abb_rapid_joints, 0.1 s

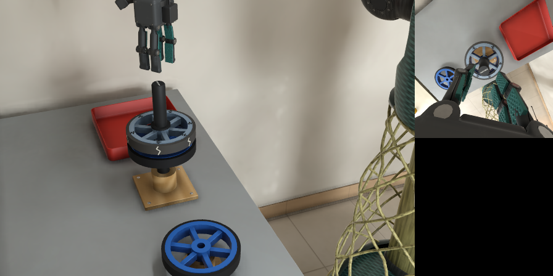R joints 157 65 23 112 -69 -80 102, 619 -475 374, 0 0 -100, -95 -32 0, 46. Torso joints 685. Camera 1294 385 868, -58 -60 -55, -72 70 0
MoveAbsJ [157.5,64.6,23.0,112.4,-68.9,-79.7,102.0], vmax, fine, tool0;
g_MoveTo 46.0;
Set_torso [684.6];

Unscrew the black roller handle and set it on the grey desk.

MoveAbsJ [156.9,64.6,22.7,112.5,-69.3,-78.9,102.0], vmax, fine, tool0;
